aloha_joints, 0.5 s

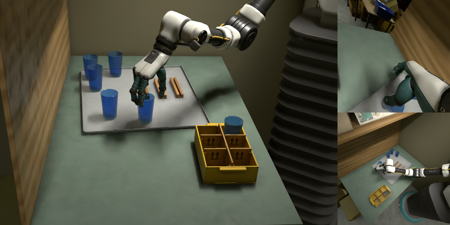R joints 31 19 78 10 -74 12, 589 -401 123, 0 0 -100, 96 -29 0, 70, tips 15 4 125, 24 89 126, 7 90 125, -10 41 66, -21 39 60. Torso joints 454. Base. Camera 1608 221 756, -76 -42 -50, -50 86 4
[0.549, 0.340, 1.361, 0.174, -1.289, 0.212, 0.73, 0.015, 0.004, 0.125, 0.024, 0.089, 0.126, 0.007, 0.090, 0.125, -0.010, 0.041, 0.066, -0.021, 0.039, 0.060, 0.454, 0.000, 0.000, 0.000]

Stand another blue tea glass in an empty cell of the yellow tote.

[0.693, 0.487, 1.040, 0.161, -1.171, 0.351, 0.73, 0.015, 0.004, 0.125, 0.024, 0.089, 0.126, 0.006, 0.090, 0.125, -0.010, 0.041, 0.066, -0.021, 0.039, 0.059, 0.454, 0.000, 0.000, 0.000]
